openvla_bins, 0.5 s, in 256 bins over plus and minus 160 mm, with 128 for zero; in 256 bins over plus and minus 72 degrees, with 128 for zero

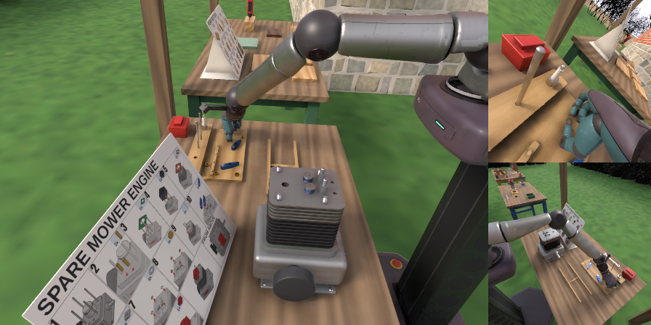R -60 -90 1176, -2 81 59, -21 -58 79, 10, tips 18 29 106, 18 65 107, 7 44 74, -10 40 66, -21 39 59. Base. Camera 628, 3 -81 -59

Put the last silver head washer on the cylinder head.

128 128 128 128 128 128 4 128 132 127 128 122 128 128 128 128 128 128 128 128 128 128 128 128 128
